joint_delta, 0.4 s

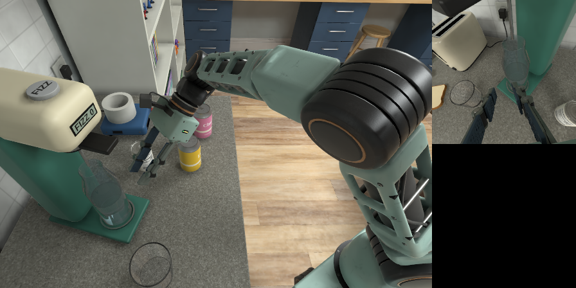R joints -55 32 -50 98 71 77 64, 477 344 203, -7 69 -72, 99 11 1, 37. Torso joints 437. Camera 90 384 693, 56 -37 -74, -53 -85 2

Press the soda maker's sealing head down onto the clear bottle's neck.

R430376450490391527612463 T499
